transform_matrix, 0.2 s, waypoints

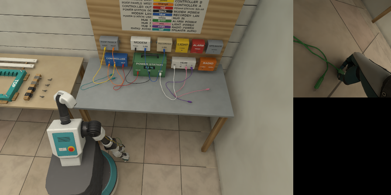R 209 -343 19, -13 17 -98, 23 -95 -19, 5, tips 15 34 125, 15 64 126, 6 43 74, -10 40 66, -22 39 59. Base. Camera -582 -502 2168, 60 -5 -80, -7 -100 1
matrix: 0.964 0.234 -0.128 0.209 0.254 -0.953 0.166 -0.343 -0.083 -0.192 -0.978 0.019; gripper: 0.005; thumb: 0.015 0.034 0.125; index: 0.015 0.064 0.126; middle: 0.006 0.043 0.074; ring: -0.010 0.040 0.066; little: -0.022 0.039 0.059
base: 0.000 0.000 0.000

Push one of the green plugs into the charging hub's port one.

matrix: 0.963 0.232 -0.134 0.206 0.254 -0.950 0.181 -0.337 -0.085 -0.209 -0.974 0.016; gripper: 0.002; thumb: 0.015 0.033 0.125; index: 0.016 0.059 0.126; little: -0.021 0.039 0.059
